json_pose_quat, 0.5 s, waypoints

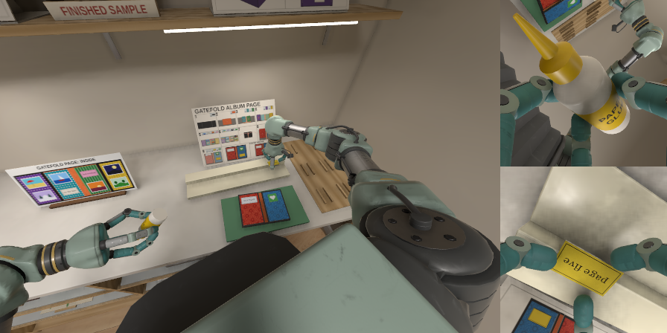R 549 -426 45, 0 -9 -100, 22 97 -9, 48, tips 0 -32 133, 28 16 132, -28 16 132. L 359 106 257, 4 -94 -34, 99 0 12, 35, tips 0 34 146, 18 -11 144, -17 -13 144. Base. Head -29 49. Camera 95 -38 686, 58 -31 -75, -48 -88 0
{"right": {"position": [0.549, -0.426, 0.045], "rotation": [0.004, 0.109, 0.993, -0.046], "gripper": 0.048, "thumb": [0.000, -0.032, 0.133], "index": [0.028, 0.016, 0.132], "middle": [-0.028, 0.016, 0.132]}, "left": {"position": [0.359, 0.106, 0.257], "rotation": [0.438, 0.602, 0.556, -0.370], "gripper": 0.035, "thumb": [0.000, 0.034, 0.146], "index": [0.018, -0.011, 0.144], "middle": [-0.017, -0.013, 0.144]}, "base": [0.000, 0.000, 0.000], "head": [-0.498, 0.850]}

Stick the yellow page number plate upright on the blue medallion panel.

{"right": {"position": [0.550, -0.426, 0.042], "rotation": [0.005, 0.109, 0.993, -0.046], "gripper": 0.031, "thumb": [0.000, -0.020, 0.133], "index": [0.017, 0.010, 0.133], "middle": [-0.017, 0.010, 0.133]}, "left": {"gripper": 0.020, "thumb": [0.000, 0.004, 0.133], "index": [0.014, 0.005, 0.139], "middle": [-0.010, 0.008, 0.136]}}
